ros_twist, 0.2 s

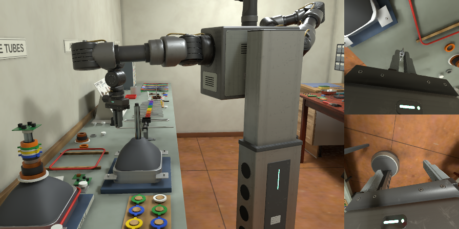R 398 -357 314, 0 -1 -100, 11 -99 1, 110. L 320 496 158, 0 0 -100, 85 53 0, 12. Base. Camera -1028 754 516, 91 -35 -23, -36 -93 -2

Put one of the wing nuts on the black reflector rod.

right_twist: {linear: {x: 0.000, y: 0.000, z: 0.000}, angular: {x: 0.00, y: 0.00, z: 0.00}}
right_gripper: {position: 0.110}
left_twist: {linear: {x: 0.043, y: -0.055, z: -0.001}, angular: {x: 0.00, y: 0.01, z: 0.19}}
left_gripper: {position: 0.000}
cmd_vel: {linear: {x: 0.000, y: 0.000}, angular: {z: 0.00}}
